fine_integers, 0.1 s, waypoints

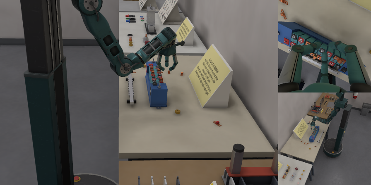R 403 342 152, 2 23 -97, 9 -97 -23, 26, tips 0 -20 152, 19 11 152, -19 11 153. Base. Camera 495 -1419 856, -12 89 -44, 99 15 3
40330,34213,15198,-29030,-1310,-436,2621,0,-2046,15216,1851,1069,15193,-1938,1119,15258,0,0,0

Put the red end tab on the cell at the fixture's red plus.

46149,26909,13407,-30522,731,-1249,2492,0,-2038,15171,1781,1086,15193,-1848,1082,15251,0,-1,0
